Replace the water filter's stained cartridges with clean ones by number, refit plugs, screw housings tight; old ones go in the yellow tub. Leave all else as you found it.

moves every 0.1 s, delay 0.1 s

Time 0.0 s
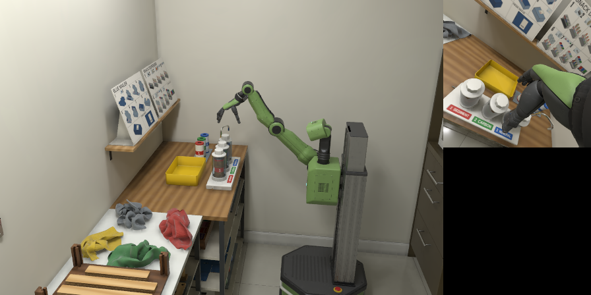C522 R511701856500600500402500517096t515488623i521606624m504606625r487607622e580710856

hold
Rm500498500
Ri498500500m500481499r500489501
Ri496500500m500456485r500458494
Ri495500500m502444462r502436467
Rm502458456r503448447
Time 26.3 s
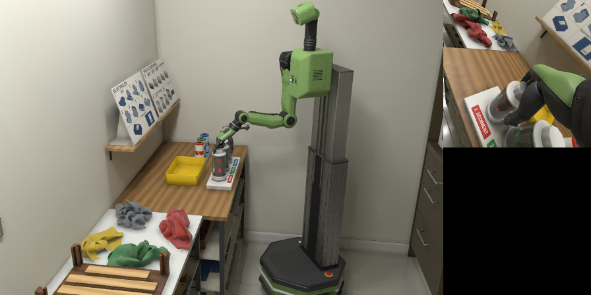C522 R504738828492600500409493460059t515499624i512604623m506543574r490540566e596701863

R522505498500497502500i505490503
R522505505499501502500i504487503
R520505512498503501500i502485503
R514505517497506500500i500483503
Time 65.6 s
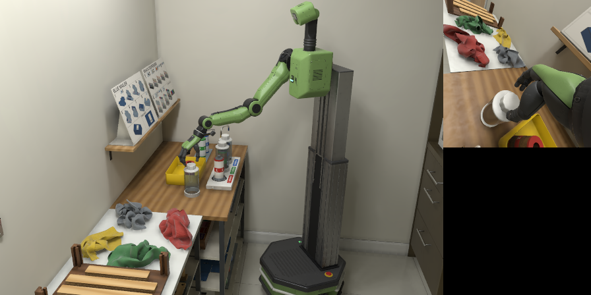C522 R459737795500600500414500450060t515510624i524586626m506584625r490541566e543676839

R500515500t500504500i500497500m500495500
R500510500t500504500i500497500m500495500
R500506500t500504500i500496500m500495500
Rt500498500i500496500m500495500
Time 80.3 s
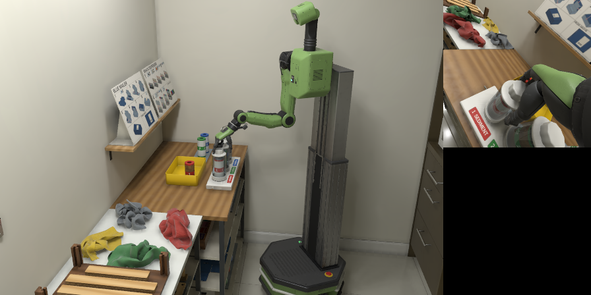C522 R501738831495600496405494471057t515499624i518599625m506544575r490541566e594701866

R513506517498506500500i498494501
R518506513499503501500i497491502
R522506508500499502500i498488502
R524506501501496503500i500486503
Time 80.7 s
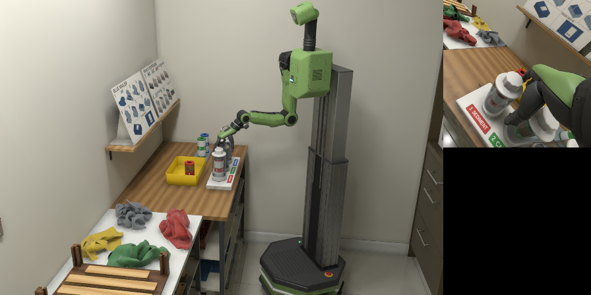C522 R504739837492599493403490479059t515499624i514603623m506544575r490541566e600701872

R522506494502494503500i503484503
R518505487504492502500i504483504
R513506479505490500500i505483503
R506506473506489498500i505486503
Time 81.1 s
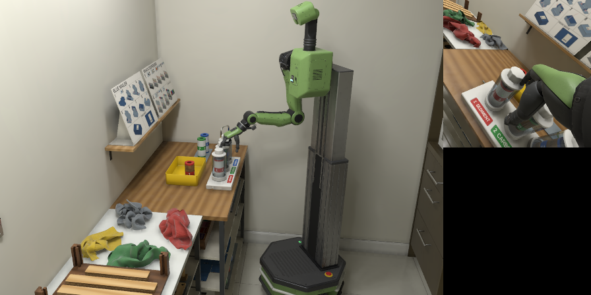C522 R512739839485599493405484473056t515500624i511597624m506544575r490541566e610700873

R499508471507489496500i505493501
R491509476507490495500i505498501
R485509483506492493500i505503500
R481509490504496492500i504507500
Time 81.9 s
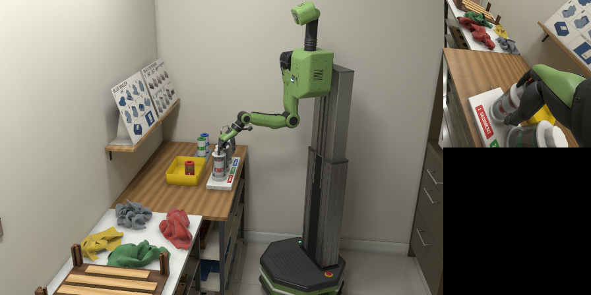C522 R505738827491600500409492459053t515499624i518591626m506544575r490541566e598701862

R495507505i499504499
Ri497503499
hold
R497505503502499498500t500503500i495497500
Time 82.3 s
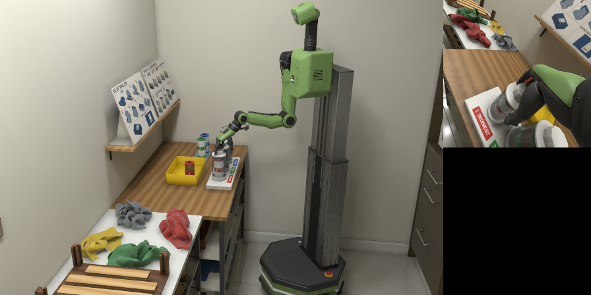C522 R503738828494600499407494463055t515499624i520595626m506544575r490541566e595701863

R490500502508492499500t500512500i495487500
R483494501514483500500t500512500i496487500
R483493500518476505500t500511500i498488500
R490496499519471510500t500510500i500489500
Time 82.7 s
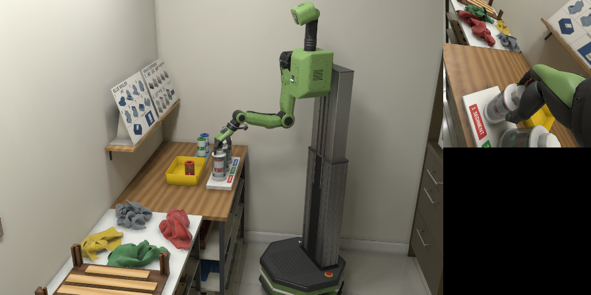C522 R500737828493599508412498452042t515508625i515587626m506544575r490541566e591701861

R499498498518472513500t500510500i500488500
R503499498515477514500t500504500i500488500
R502500499509485510500t499498500i500494500
R500501499505493505500t499515497i502484496m500500498r500500499
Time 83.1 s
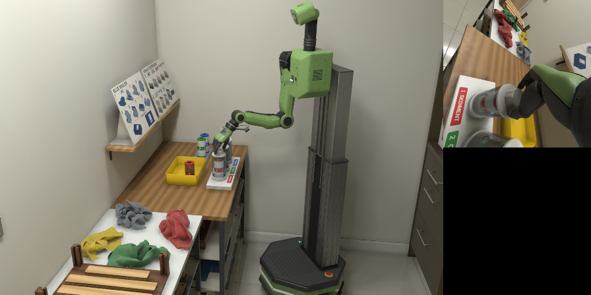C522 R497736828471592525436501423029t516515625i515575626m506544575r490541566e592701859

R500500499502497502500t501534490i505467488m500500497r500500497
R501500500500500500500t504549480i508455478m500500497
R499499500494509494500t504548481m500500497r500500497
R497498500487520487500t504550479i508453477m500500497r500500497
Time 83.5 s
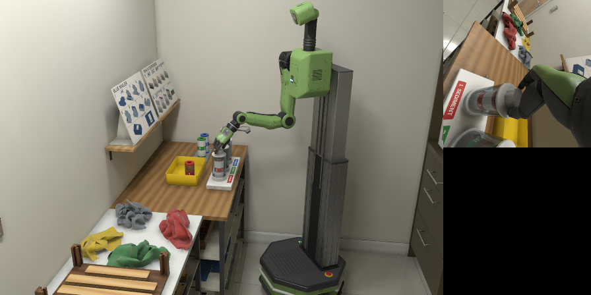C522 R496736828465590527441502419027t516517624i515573625m506544572r490541564e594701859

R495498501481530484500m500500497
R495498503478537484500t509549479i508453477m500500497r500500497
R495498505476540486500
R496499507476540489500t516550479m500500497r500501497
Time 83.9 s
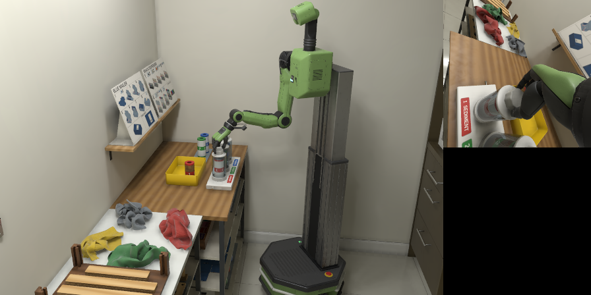C522 R497736828491599513416499445026t506518624i517573625m506544568r490541560e588700860

R497499507477536493500t520549479m500500497r500501497
R497499507480530495500
R498500506487519497500t526548480m500501497r500501498
R498500505494509499500t528547480
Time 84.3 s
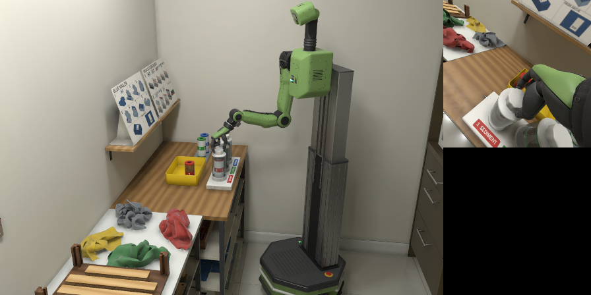C522 R496736828501598482400500491023t499520622i519573625m506544565r490542557e588701865

hold
Rt529547479i505453477r500501500
Rt523541486i503458482
Rt511516498i500484496
R498499503500501500500t500499500i500501500r500499500
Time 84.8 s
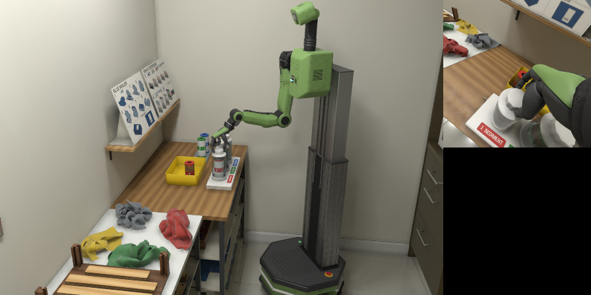C522 R496736829501598478400501497024t500520622i519573625m506545563r490543556e588701865

R498499502505494501500t500498500i500502500
R498499500511485502500t500498500i500503500
R499499498515479503500t500498499i500504500
R500500497515478503500t507488500i499512500m500499505r500499504
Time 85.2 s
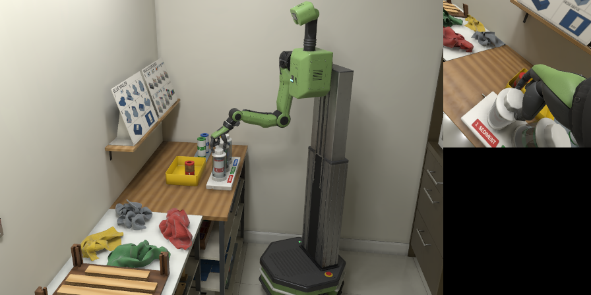C522 R496735829502599488401500484029t500517622i519576625m506545563r490542556e587701864

R501501498510485502500t511481501i498520500m500498507r500498506
R501500499504494501500t511477502i497522500m500498508r500499508
Rt507484501i497517499m500500506r500499506
R500500500t505492500i498507499m500501504r500500504
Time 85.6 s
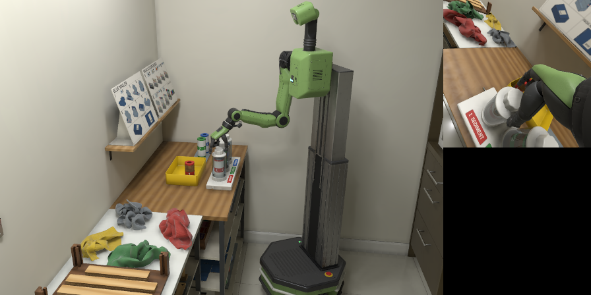C522 R496735829500600500406500466061t511495624i517599626m506543570r490540563e586700862

R500501500500500500500t503504500i498496500m500501503r500500502
R500500499503495502500t502513501i499487501
R501500498507489503500t501513500i500487500
R502500498510483505500t500512500i500489500
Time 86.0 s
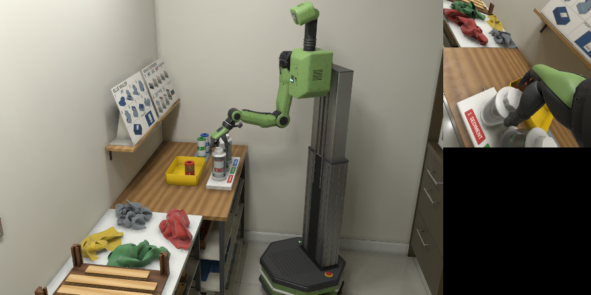C522 R496736829498600503407500462054t515500625i515593626m506544574r490540566e586700862

R502500497511481506500t500511500i500490500
R502500497510482506500t500513500i500488500
R501500498509485506500t500512500i500489500
R501501499506490504500t500510500i500488500
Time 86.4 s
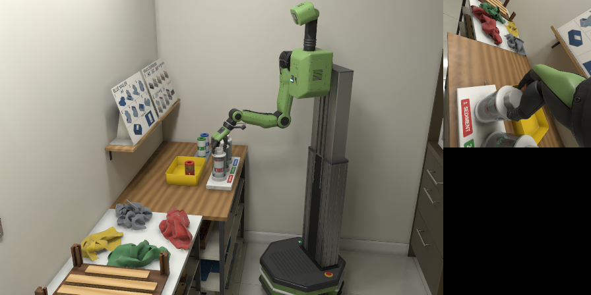C522 R496736828488598516420500440033t515514625i515579626m506544574r490540566e587700860

Rt500497500i500491500
Rt500509499i502489498m500500499r500500499
R499500500499501500500t501529493i504472491m500500497r500500497
R499500501494510496500t504547483i507458481
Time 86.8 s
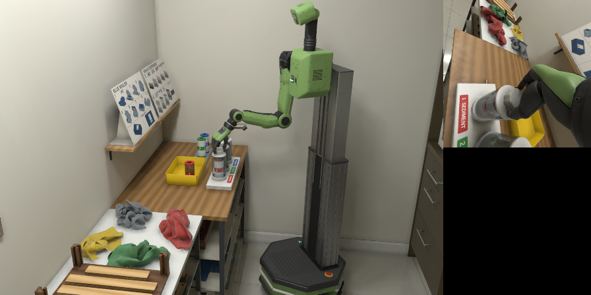C522 R496736828485597519424500435029t516514625i515573626m506544574r490540565e588700860

R498500503487522492500t504549481i507458480m500500497r500500497
R497499504480533490500t506552478i507454477m500500497r500500497
R497500506476539490500t510551479i507454477m500500497
R497500508475539492500t516550479m500500497r500500497
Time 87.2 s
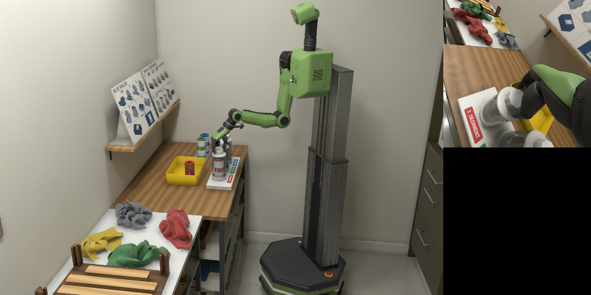C522 R496736828499600501407499464025t504518623i518572625m506544570r490540561e587700861

R497500509478533495500t523549479i505454476m500500497r500501497
R498500507486521498500
Rt530546480m500500497r500501498
R498501505498504500500
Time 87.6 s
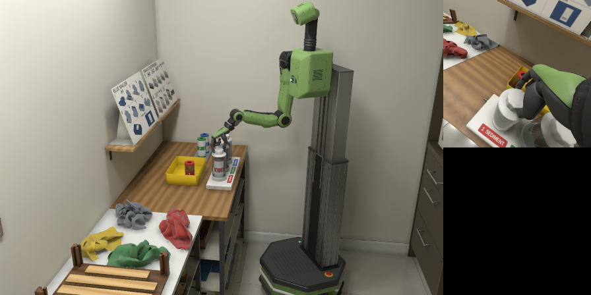C522 R496736828500597476400501500020t495523621i519572625m506544566r490541558e589701865

Rt533546481i505453476m500501497r500501498
hold
Rt527539487i503458481
R498500505t512515499i499484496m500500501r500500501
R498498505t500499500i500501500m500499501r500499501
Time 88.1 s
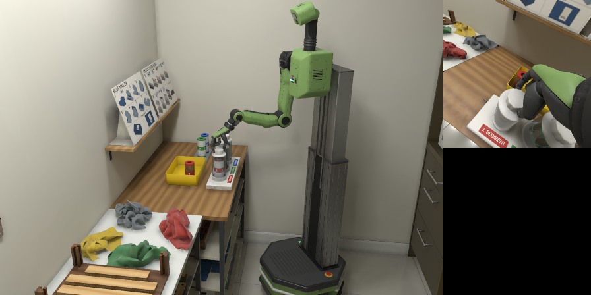C522 R496735828500597475400501501021t495522621i519572625m506545563r490542556e589701865

R499487506t501498500i501502500
R499474509500502500500t501497500i500504500
R502470522505501500500t501497500i501503500
R505476538510500500500t508487501i499512500m500500504r500499504
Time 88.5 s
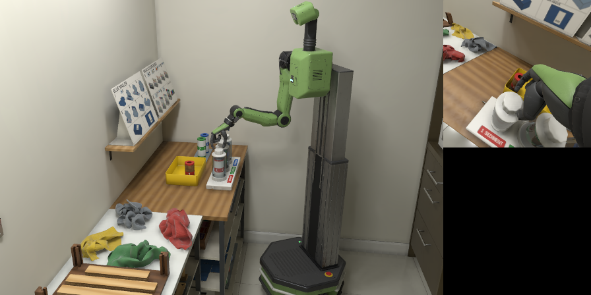C522 R496729831500597476400501503025t495520621i520575626m506544564r490541557e588701866

R507489548514498500500t513481503i497519500m500500506r500499505
R508499551515498500500t514477503i496522500m500500506r500499506
R508506546512499500500t511484502i497517499m500500506r500500505
R507507536508502500500t507492500i498506499r500500504
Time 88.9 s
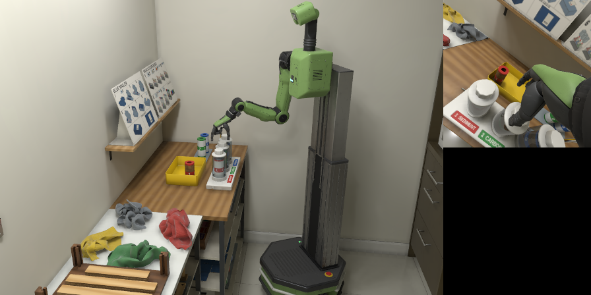C522 R499725851500600495400500501058t508498624i517598626m506544570r490540563e587700880

R505505521t505498500m500500503
R502502509
R500501502501500500500
hold
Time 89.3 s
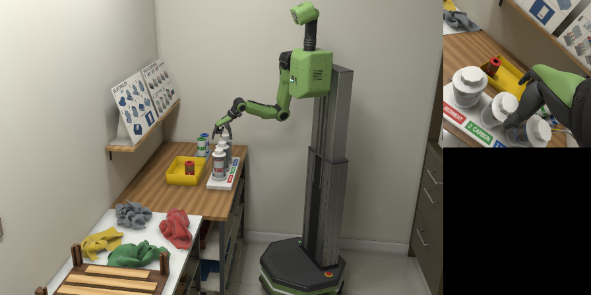C522 R501727858500600500400500503064t515493624i515600625m506543574r490540566e590698889

hold
hold
R500506501494508500500t500509500i499491500
R501513503488516501500t500513500i499487500
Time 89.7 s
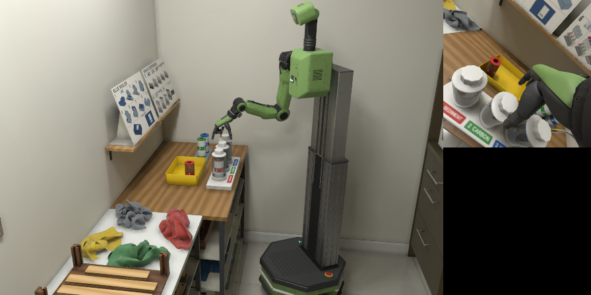C522 R501727858500600499400500504063t515493624i515600625m506543574r490540566e590698889

R502519505483522502500t500512500i500488500
R502520506480524503500t500512500i500489500
R502515505480522504500t500513500i500488500
R502508504482519505500t500513500i500488500
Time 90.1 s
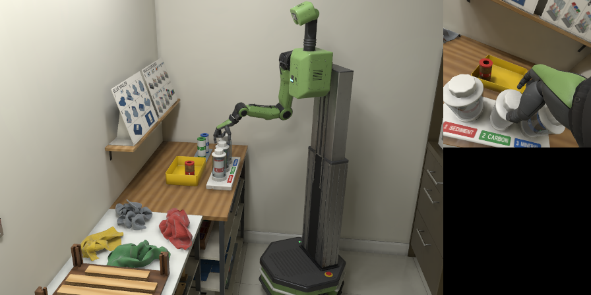C522 R501735859493597476406502534039t515509624i515584626m506543574r490540566e594697893

R501503502488512504500t500510500i500488500
R500501501494506502500t500498500i500491500
Rt502511499i502488498m500500499r500500499
Rt504531492i505471490m500500497r500500497
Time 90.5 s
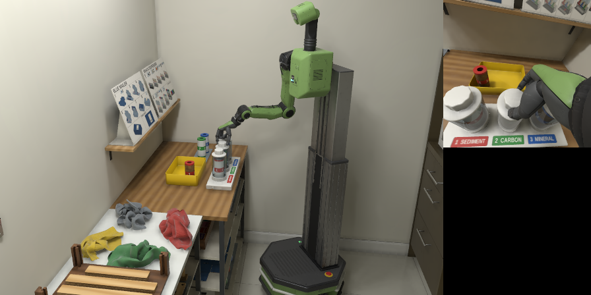C522 R501736860484592463412504547030t514514625i514574626m507543574r490540566e599696896

Rt506549482i507457480
R500500499502498500500t506549481i506458480m500500497r500500497
R498499497511489498500t506551479i506454477m500500497r500500497
R496498495521478495500i507454477m500500497
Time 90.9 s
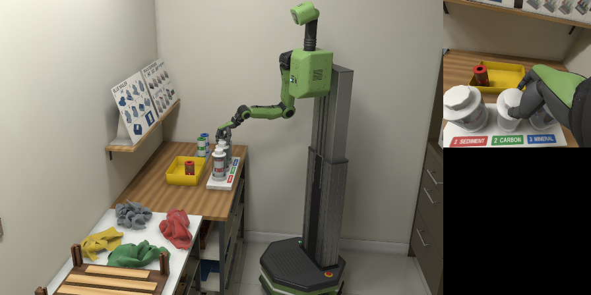C522 R502736860485593465411503546026t515517624i516573625m507544570r490540562e599696896

R495498493528467495500m500500497r500500497
R495499491531459497500m500500497r500501497
R497499490530456500500t496549480i509453477m500500497
R499499490528457503500
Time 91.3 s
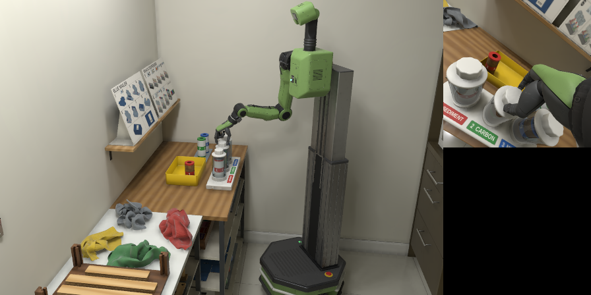C522 R501736860500600500400500501025t527519624i514573625m507544566r490541558e593698890

R500500490524461506500t489546480i509452476m500501497r500501498
R501501492519468507500
R500501495512480505500t493545481i509450475
hold
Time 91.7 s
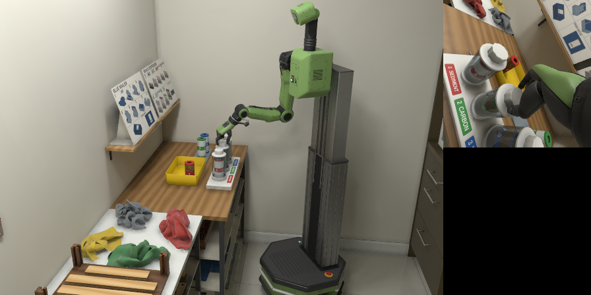C522 R502736858486595527411500454025t516520624i514576625m507545563r490542556e595699886

hold
Rt502546481r500501500
Rt502536488i505460485
Rt501513498i501486498
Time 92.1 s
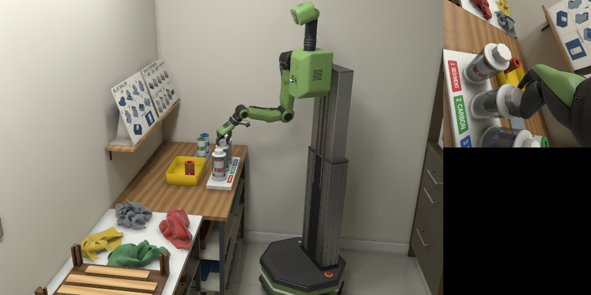C522 R502736858484595528413500451026t513519624i516575624m507545563r490543556e596699886

R498498500500501500500t501500500i500501500r500499500
R498498501495508498500t501499500i500503500
R497498502490516496500t501499499i500505500
R497498503486524494500t501498499i500505500
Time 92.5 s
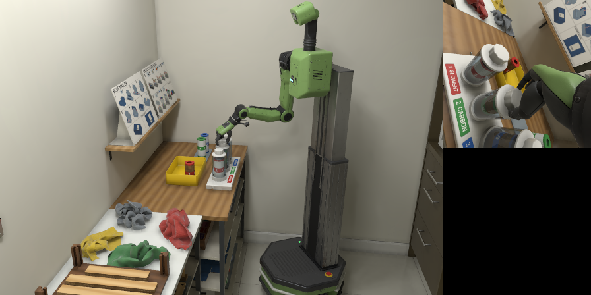C522 R501735858488596525409499458031t512514624i516576625m507545563r490542556e595699886

R498498504483527495500t502489499i499513500m500499505r500499504
R498498504484526496500t502480499i499519501m500498507r500498506
R501499502486521498500t502485500i500514500m500498508r500498506
R508500495492509500500t501494500i500505500m500500506r500499506
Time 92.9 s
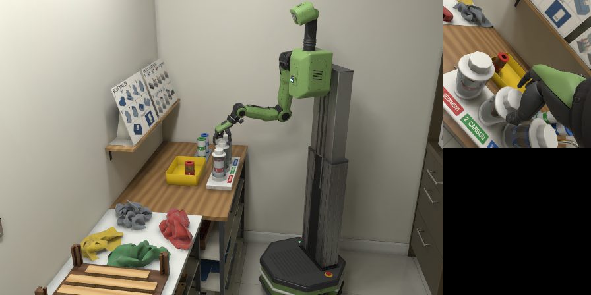C522 R501735858500600505400500493053t514500624i515593626m507543568r490540561e592699888

R517502487498496501500t500501501m500501504r500500504
R520502485501489502500t500502501
R519502488502488504500
R520502493502489505500t500501500m500500501r500500501
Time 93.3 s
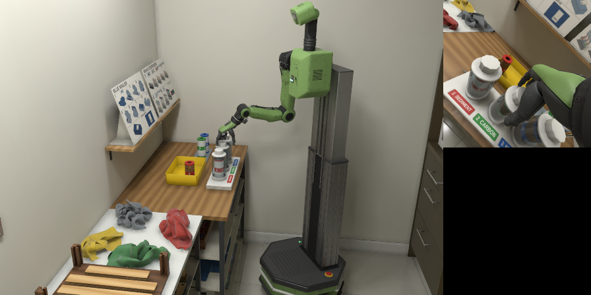C522 R507735854497600502401498488055t515498624i515594625m507543573r490540565e598699886

R520504498502491505500
R513510503
R506515505500499501500
R508512506499500502500
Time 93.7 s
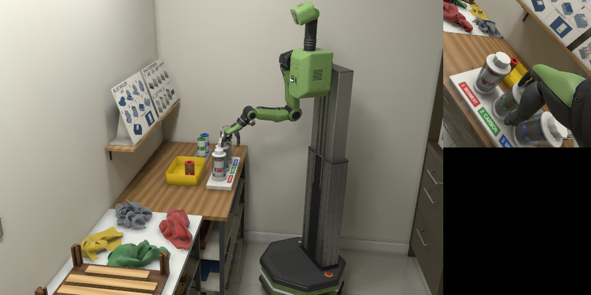C522 R513738854491600503403492478055t515499624i516595625m507543574r490540566e607698888

R515509508499499502500
R516508513498501501500i499494501
R514506517497503501500i498489502
R510505521497506500500i497487502
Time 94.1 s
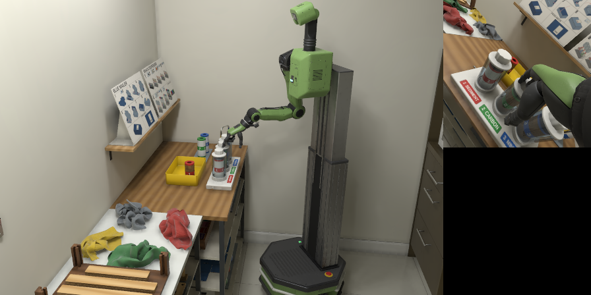C522 R517739856486599500403486478059t515499624i520604624m507543574r490540566e613696892

R504505525496508498500i493485502
R495505526496511496500i489484502
R487506527496513494500i487488501
R478508521498513492500i490495500
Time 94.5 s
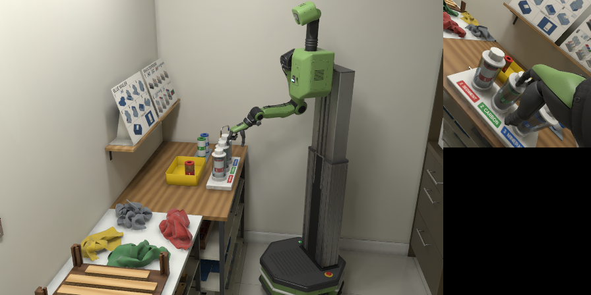C522 R519738862484599495402483487051t515499624i518587626m507543574r490540566e616692901

R475509511499512491500i494501499
R477509500501510491500i497504500
R480509492502506491500i499504500
R484508487504501492500i499503500
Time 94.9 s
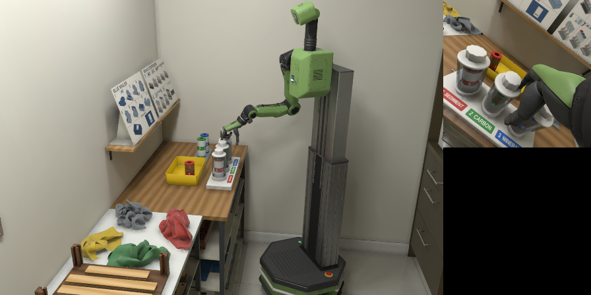C522 R511737865489599495401489501052t515499624i512589626m507543574r490540566e607693902

R488508484504496493500i500502500
R493507481505492495500i501500500
R500507480505490496500i502499500
R507507481505489498500i503497501
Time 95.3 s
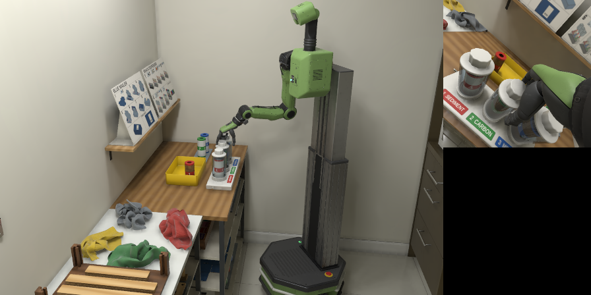C522 R506738860494600499400494494056t515499624i511596625m507543574r490540566e600697893

R513507485504490500500i504495501
R518507490502491501500
R521506494502493501500i505491502
R523506499501495501500i504488503
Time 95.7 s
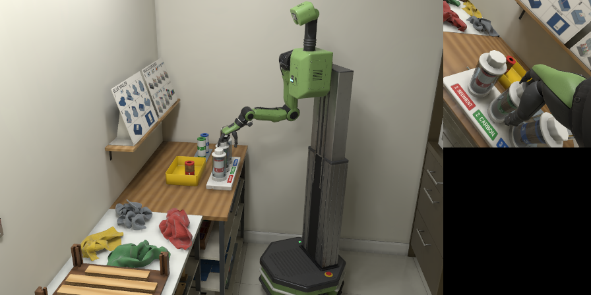C522 R510738855490599503402491480058t515499624i514602623m507543574r490540566e604698889

R523506505499498501500i502485503
R520507512498501501500i501483503
R516507517497504500500i499482503
R509507522496506499500i496480503
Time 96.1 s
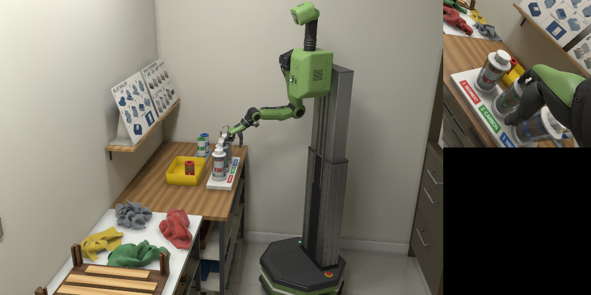C522 R517738856485599500404485478058t515499624i521601624m507543574r490540566e613696893

R502507525496509497500i493480502
R494507526497511495500
R486509523497513493500i491490500
R480510514498513491500i495496499
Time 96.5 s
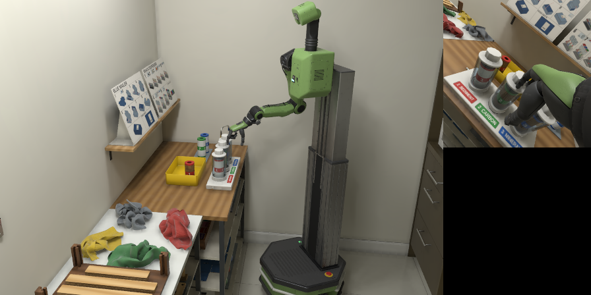C522 R518737863483598495402483488049t515499624i518583627m507543574r490540566e615691903

R478510506500512491500i496502499
R479511498502509490500i498507500
R480510491503505491500i499511500
R483510485504499492500i500512500
